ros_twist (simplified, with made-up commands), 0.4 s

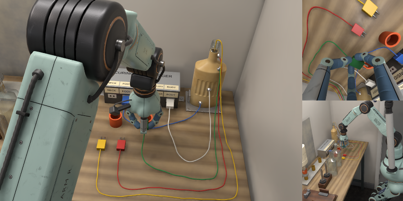R 514 6 75, 1 -1 -100, 95 31 1, 15, tips 0 -10 142, 17 4 144, -18 5 145. Base. Camera -41 -185 776, 67 21 -71, 33 -94 3

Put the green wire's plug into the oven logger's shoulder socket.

twist: {linear: {x: 0.205, y: 0.003, z: -0.006}, angular: {x: -0.06, y: 0.08, z: -0.19}}
gripper: {position: 0.000}
thumb: {thumb_x: 0.000, thumb_y: 0.000, thumb_z: 0.000}
index: {index_x: 0.000, index_y: 0.000, index_z: 0.000}
middle: {middle_x: 0.000, middle_y: 0.000, middle_z: 0.000}
cmd_vel: {linear: {x: 0.000, y: 0.000}, angular: {z: 0.000}}
